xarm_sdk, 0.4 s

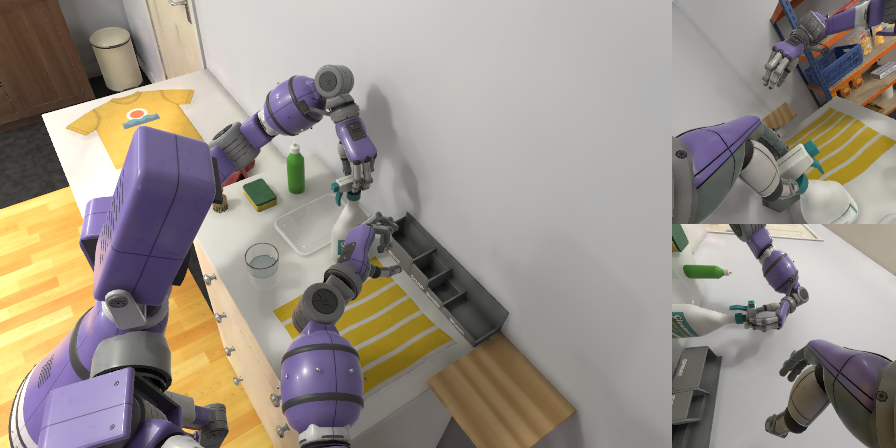R 531 33 1255, 86 21 -46, 3 89 46, 60, tips 15 9 125, 24 84 126, 6 85 125, -10 40 67. L 519 274 1204, 3 -10 -99, -30 95 -11, 24, tips 15 -25 125, 24 -64 126, 6 -63 126, -10 -43 56. Base. Camera 295 -512 1955, 15 66 -74, 98 -20 2
right.set_servo_cartesian([531.3, 32.5, 1254.6, 134.8, 49.5, 140.6])
right.set_gripper_position(531)
right.move_thumb(15.2, 9.4, 124.6)
right.move_index(23.8, 84.1, 125.6)
right.move_middle(6.1, 84.7, 125.3)
right.move_ring(-10.2, 39.9, 66.5)
left.set_servo_cartesian([518.8, 273.8, 1204.2, -173.8, 0.0, -162.2])
left.set_gripper_position(211)
left.move_thumb(15.5, -24.8, 124.7)
left.move_index(24.2, -63.8, 125.7)
left.move_middle(6.1, -63.4, 125.8)
left.move_ring(-9.9, -42.5, 55.8)
base.move(0.0, 0.0, 0.0)

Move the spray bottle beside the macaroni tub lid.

right.set_servo_cartesian([531.2, 32.7, 1254.8, 134.8, 49.5, 140.6])
right.set_gripper_position(532)
right.move_thumb(15.3, 9.1, 124.6)
right.move_index(23.8, 84.3, 125.6)
right.move_middle(6.1, 84.8, 125.4)
right.move_ring(-10.2, 39.9, 66.6)
left.set_servo_cartesian([518.6, 274.2, 1203.7, -173.9, 0.0, -162.2])
left.set_gripper_position(416)
left.move_thumb(15.5, -16.8, 123.7)
left.move_index(23.4, -80.0, 124.9)
left.move_middle(6.1, -76.9, 125.6)
left.move_ring(-9.9, -39.6, 63.8)
base.move(-0.1, 0.1, 0.0)
